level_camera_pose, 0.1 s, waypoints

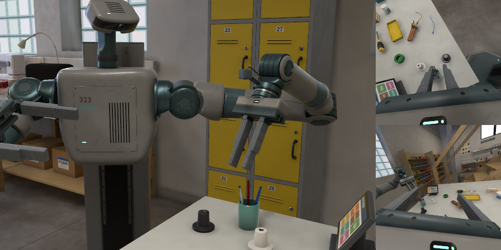R -244 162 725, 99 7 -13, -15 36 -92, 128. L 126 273 901, -37 85 -37, -66 4 75, 30. Camera 427, 0 20 98, 100 -1 0
R439541431599507487485536408128 L531568475463585463434504575030

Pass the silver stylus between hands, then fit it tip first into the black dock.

L532569474466586461430505572030
